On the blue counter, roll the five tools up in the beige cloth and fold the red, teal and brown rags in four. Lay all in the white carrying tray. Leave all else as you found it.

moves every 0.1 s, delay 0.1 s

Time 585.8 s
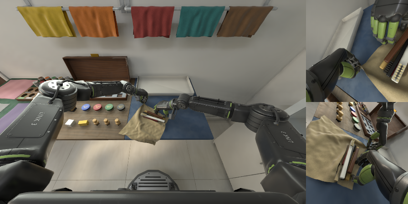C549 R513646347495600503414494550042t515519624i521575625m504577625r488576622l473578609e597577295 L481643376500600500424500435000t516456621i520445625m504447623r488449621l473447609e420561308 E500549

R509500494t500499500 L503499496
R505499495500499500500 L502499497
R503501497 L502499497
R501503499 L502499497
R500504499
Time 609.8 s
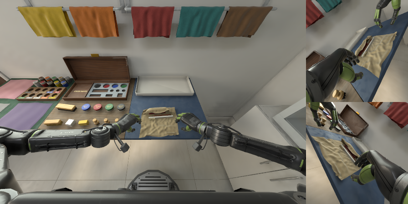C549 R539635322480594528445465576034t515522624i521571625m504571625r488572622l472573609e626578253 L474633321520594528447534422034t515478624i521429625m504429625r487429621l473427609e379576273 E500549

hold
hold
hold
hold
hold
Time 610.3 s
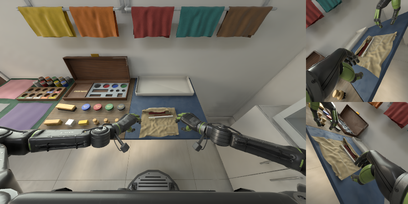C549 R539635322480594528445465576034t515522624i521571625m504571625r488572622l472573609e626578253 L474633321520594528447534422034t515478624i521429625m504429625r487429621l473427609e379576273 E500549

hold
hold
hold
hold
hold
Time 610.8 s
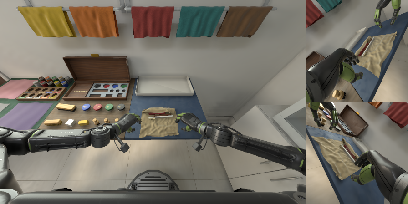C549 R539635322480594528445465576034t515522624i521571625m504571625r488572622l472573609e626578253 L474633321520594528447534422034t515478624i521429625m504429625r487429621l473427609e379576273 E500549

hold
hold
hold
hold
hold
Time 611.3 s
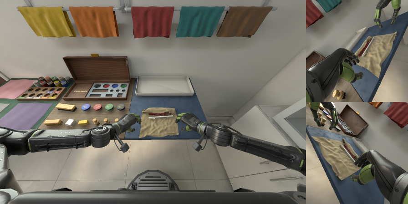C549 R539635322480594528445465576034t515522624i521571625m504571625r488572622l472573609e626578253 L474633321520594528447534422034t515478624i521429625m504429625r487429621l473427609e379576273 E500549

hold
hold
hold
hold
hold
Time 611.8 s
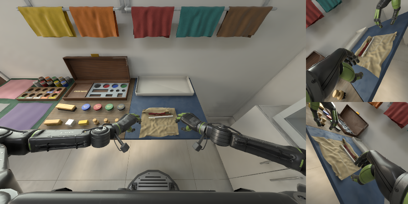C549 R539635322480594528445465576034t515522624i521571625m504571625r488572622l472573609e626578253 L474633321520594528447534422034t515478624i521429625m504429625r487429621l473427609e379576273 E500549

hold
hold
hold
hold
hold
